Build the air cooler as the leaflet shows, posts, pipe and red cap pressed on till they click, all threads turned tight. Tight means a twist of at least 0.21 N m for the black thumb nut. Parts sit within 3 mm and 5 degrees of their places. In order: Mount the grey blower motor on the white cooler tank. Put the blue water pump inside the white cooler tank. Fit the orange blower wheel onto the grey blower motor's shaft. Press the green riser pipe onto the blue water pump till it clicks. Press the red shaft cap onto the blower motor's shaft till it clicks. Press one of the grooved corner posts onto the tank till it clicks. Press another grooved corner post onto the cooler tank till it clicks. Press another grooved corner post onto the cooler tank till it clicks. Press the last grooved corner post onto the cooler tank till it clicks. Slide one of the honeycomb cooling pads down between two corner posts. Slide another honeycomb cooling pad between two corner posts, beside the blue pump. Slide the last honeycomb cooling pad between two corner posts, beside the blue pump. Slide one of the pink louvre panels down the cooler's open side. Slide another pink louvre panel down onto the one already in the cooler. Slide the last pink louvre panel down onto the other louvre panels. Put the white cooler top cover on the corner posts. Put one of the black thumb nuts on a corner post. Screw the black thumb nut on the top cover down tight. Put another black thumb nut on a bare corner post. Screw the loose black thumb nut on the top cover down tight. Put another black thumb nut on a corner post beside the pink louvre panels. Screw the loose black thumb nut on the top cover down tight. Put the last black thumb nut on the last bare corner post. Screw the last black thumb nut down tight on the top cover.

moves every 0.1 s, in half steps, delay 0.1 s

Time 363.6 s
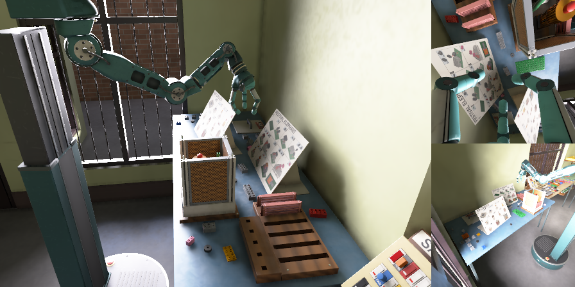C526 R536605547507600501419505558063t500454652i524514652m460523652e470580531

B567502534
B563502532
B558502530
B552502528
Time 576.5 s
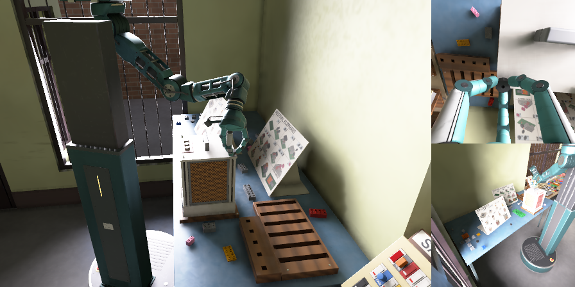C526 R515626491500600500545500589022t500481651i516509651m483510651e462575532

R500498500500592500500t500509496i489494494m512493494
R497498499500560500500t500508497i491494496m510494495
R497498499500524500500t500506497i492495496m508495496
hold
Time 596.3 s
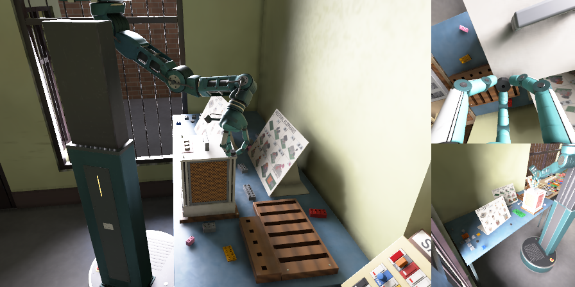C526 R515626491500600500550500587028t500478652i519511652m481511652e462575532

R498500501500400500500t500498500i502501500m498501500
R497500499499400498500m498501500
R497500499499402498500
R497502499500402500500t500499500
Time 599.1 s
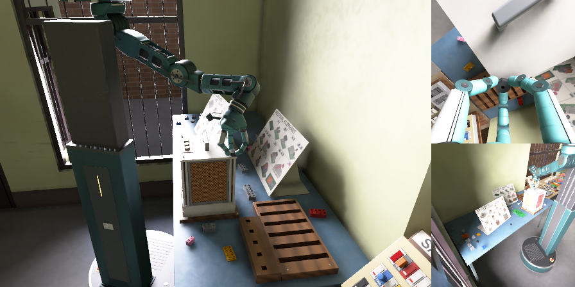C526 R515626491500600500579500562021t500481651i516509651m483510651e469563528

Rt500508497i490494495m511493495
R502498499500498500500t500503499i497498499m504498499
R502498499500496500500t500499500i501500500m499500500
R500498500500488500500t500499500
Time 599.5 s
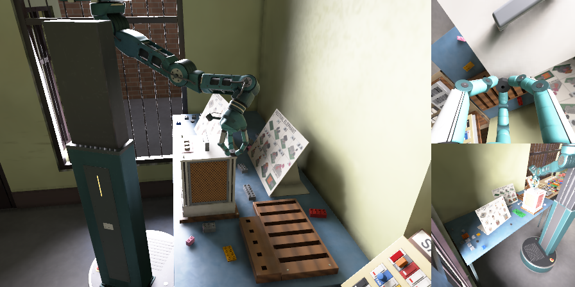C526 R515626491500600500578500563024t500480652i517510652m483510652e469563528

R500500500500456500500t500498499i501501499m498501499
R500500500502422499500i501501499
R498500501500404500500t500499500m498501500
R497500499500402500500t500499500
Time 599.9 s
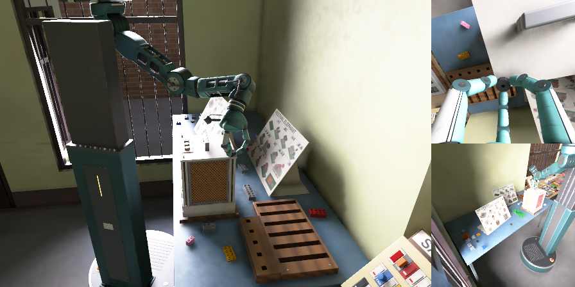C526 R515626491500600500542500591028t500478651i519511651m481511651e462576532

R498500501500402500500
R497500499500402500500
R497502499499402498500i501500500m499501500
R499502498499402498500t500499501i502501501m498501501
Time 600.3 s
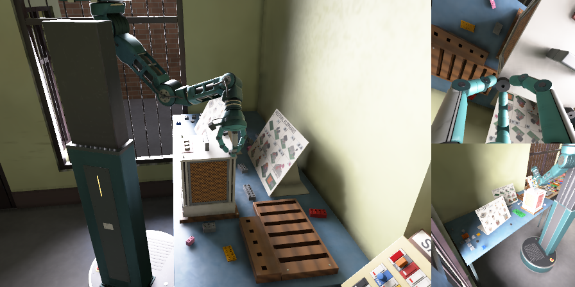C526 R515626491500600500473500596029t500477651i519511651m480511652e453586534

R500500500500400500500t500498501
R500498500500408500500i502501501
R499500498500440500500
hold
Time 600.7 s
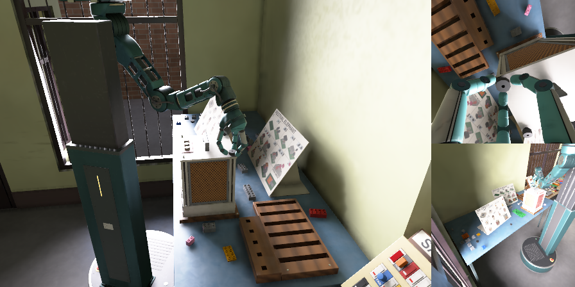C526 R515626491500600500423500564033t500475652i521512652m479512652e447590532

hold
hold
Rt500504500i497498500m504498500
R498500501500502500500
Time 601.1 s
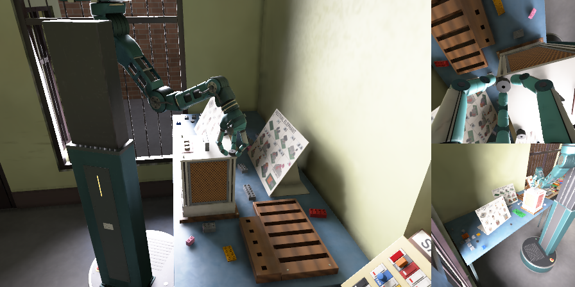C526 R515626491500600500422500563032t500476652i521512652m479512653e447590532

R498500501500504500500t500505500m504498500
R498500501500512500500t500501500m502499499
R500500500500544500500t500504498i495497498m506496497
R500500500500578500500t500505497i494496497m507496496
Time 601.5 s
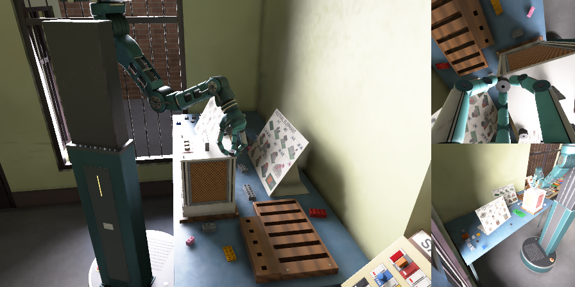C526 R515626491500600500431500573025t500479652i518510652m482510652e448590533

R500500500500596500500t500506497m507496497
R500498500500598500500t500507497i493496497m508495496
R500498500500598500500t500507497i492495496m510494495
R500498500498598501500t500509496i490494495m512493494
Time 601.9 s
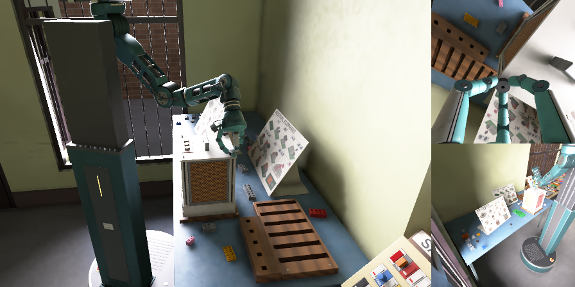C526 R515627491500600501493499600022t500480651i517510651m483510652e455584534

R500498500498598501500t500510496i489493494m513492493
R502498499500600500500t500511495i487493493m515491492
R502498499500600500500
R500496500500592500500t500509496i489494494m513492493
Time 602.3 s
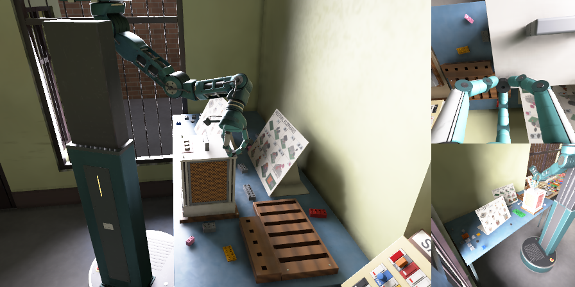C526 R515627491500600500560500580021t500481651i516509651m483510651e465571531

R499496498500560500500t500510496i488493494m514492493
Rt500508496i490494495m512493494
Rt500507497i491495496m510494495
Rt500508496i490494494m512493494
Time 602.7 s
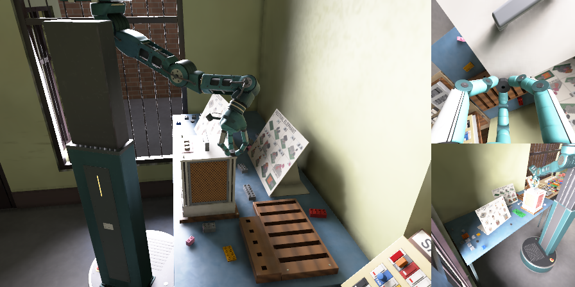C526 R515626491500600500579500561022t500481651i516510651m483510651e469563528

Rt500505498i494496497m507496497
Rt500502499i498499499m503498499
R500498500500498500500t500499500i501500500m499500500
R500498500500496500500t500499500
R500498500500486500500t500498500i501501500m498501500
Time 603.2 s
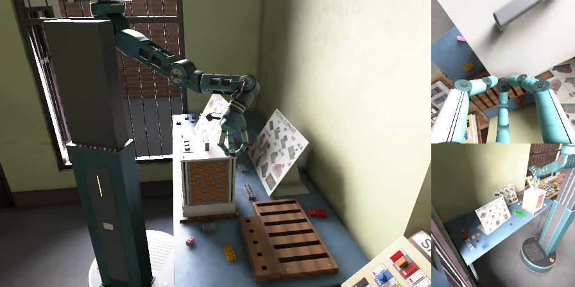C526 R515626491500600500578500563025t500479652i518511652m482510652e469563528

R500500500500456500500
R501502502500424500500
R498502501500406500500
R498500501500402500500
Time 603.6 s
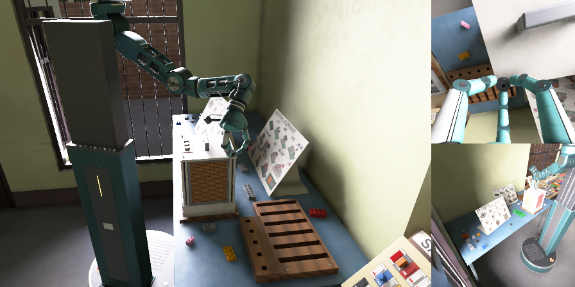C526 R516626491500600500542500591028t500478652i519511652m481511652e462575532

R497500499500400500500
R497500499499400498500
R497500499499402498500
R498500501500402500500t500499500i501501500m498501500
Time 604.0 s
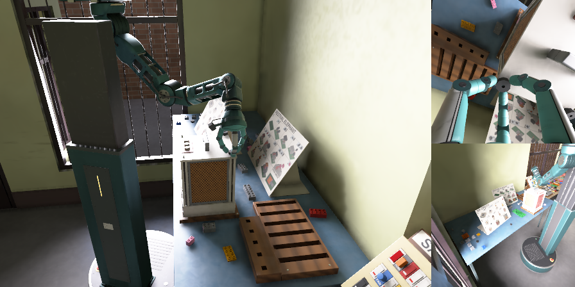C526 R515626491500600500473500596028t500478652i519511652m481511652e452587534

R500500500500402500500t500498500
R499500498500408500500i502501500
R499500498500440500500t500498501i502501501
hold
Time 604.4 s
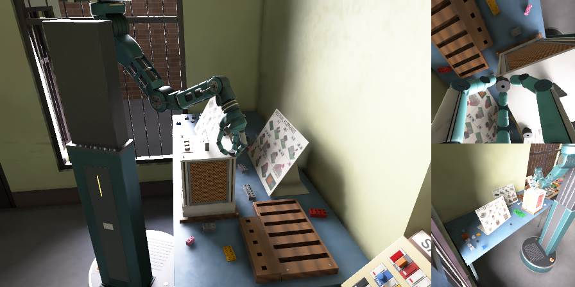C526 R515626491500600500423500564032t500476652i521512652m479512652e447590532

hold
Rm499500500
Rt500503500i498499500m502499500
Rt500505500i496497500m504498500
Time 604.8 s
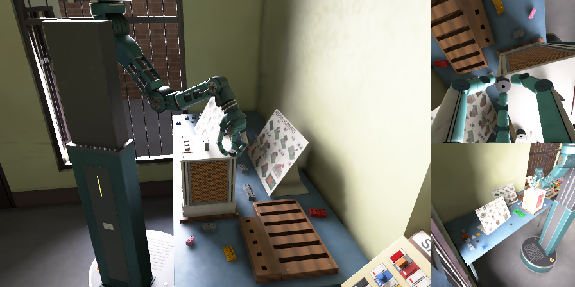C526 R515626491500600500422500563033t500475653i521512652m479512652e447590532

R497500499500502500500t500505500
R499500498500504500500t500501500i499499500m501500500
R500500500500512500500t500505498i494497498m505497498
R500500500500544500500t500508497i491495496m509495496
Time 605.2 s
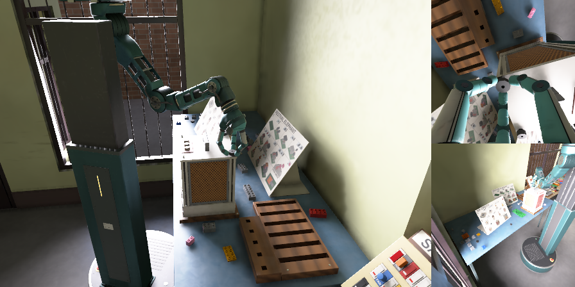C526 R515626491500600500425500566025t500479653i518510652m481511652e447590532

R498500501500578500500t500506498i493496497m507496497
R500500500500596500500t500507497i493496496m508495496
R501500502498598501500t500508496i492495495m509494495
R501498502498598501500t500509496i490494495m511494495
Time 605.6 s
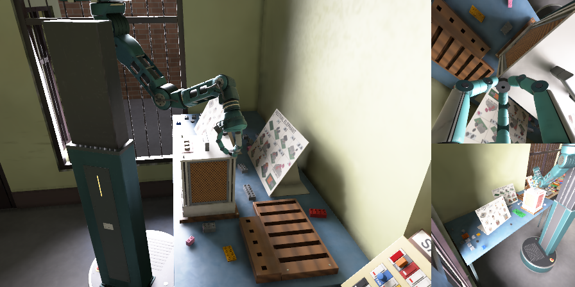C526 R515626491500600500476500597022t500481652i516509651m483510652e453586534

R500498500500598500500t500510495i488493494m512493494
R500498500500600500500t500511495i487492493m514492493
R500498500500600500500t500512495
R500498500500598500500i486492493
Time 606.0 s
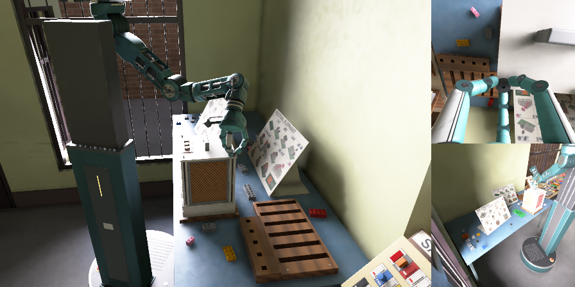C526 R515627491500600500545500589022t500481652i516509651m483510651e462575532

R500498500500592500500
R500498500498560501500
hold
R500498500500504500500
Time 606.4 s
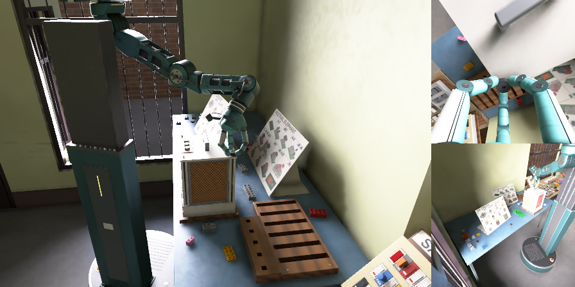C526 R515626491499600500579501562022t500481652i516509652m483510651e469563528

hold
hold
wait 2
R502498499
hold
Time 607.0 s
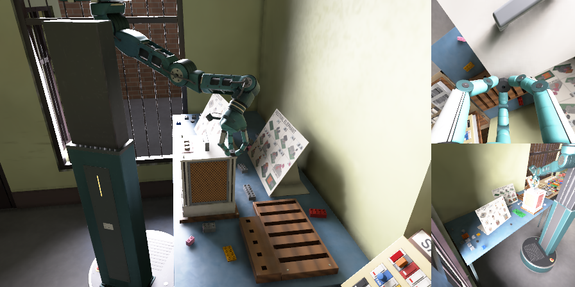C526 R515626491500600500579500562021t500481652i516509652m483510651e469562528

R502496499
hold
hold
Rt500509496i489493494m510494495
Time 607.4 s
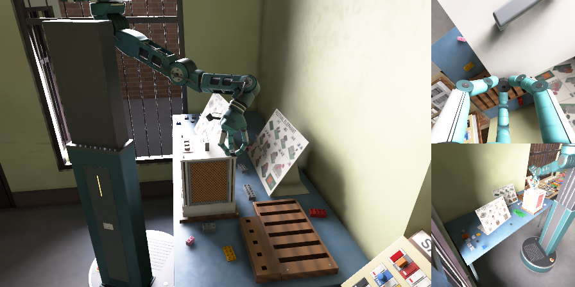C526 R515626491500600500579500562022t500481652i516510652m483510651e469562528

R502498499499498498500t500503499i496498499m504498499
R502498499499496498500t500499500i501500500m499500500
R500498500500488500500t500499500m499501500
R500500500500456500500t500498499i501501499m498501499
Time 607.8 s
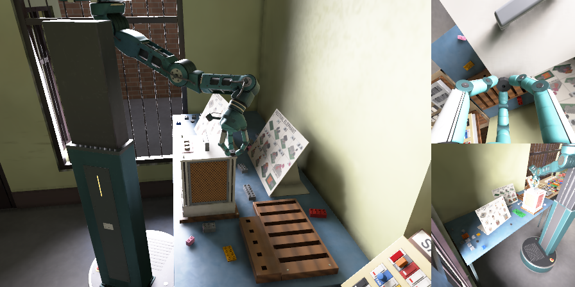C526 R515626490500600499576500565025t500479652i519511653m482510652e468564528

R501502502500422500500t500498500i501501500m498501500
R498500501500404500500t500497500i502501499m498501500
R496500501500402500500t500498500
R496500501500402500500
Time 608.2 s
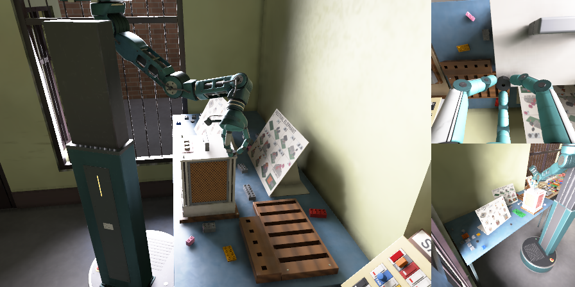C526 R516626491500600500525500597030t500477652i520512652m480511651e460579533

R497500499500402500500t500499500
R499500498500402500500i501500501m499501501
R499502498500402500500m498501501
R500500500500400500500t500499501
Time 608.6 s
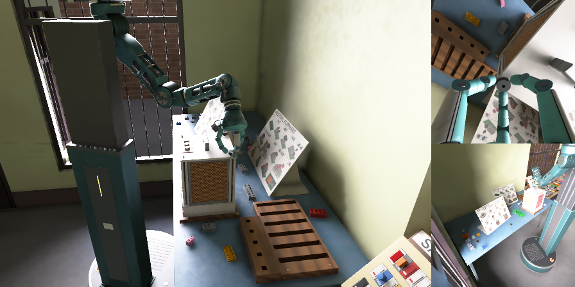C526 R515626491500600500457500590032t500476652i521512652m479512652e451588534

R500500500500408500500t500499500
R499500498499440498500t500499500
hold
hold
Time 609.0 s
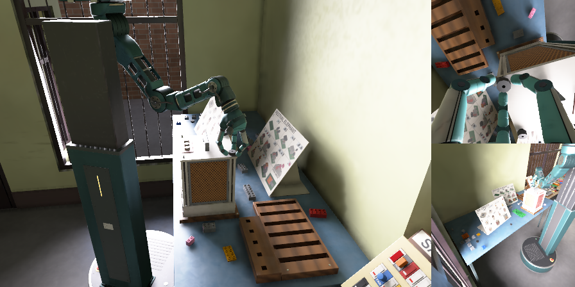C526 R516626490501600500422501563033t500475652i521512652m479512652e447590532

hold
hold
R498500501
R497500502
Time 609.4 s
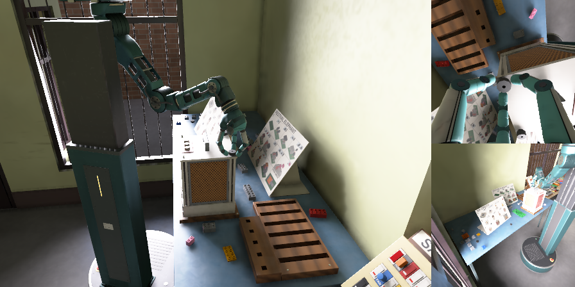C526 R516626490501600500422500563033t500475652i521512652m479512652e447590532

hold
R498502501
hold
hold
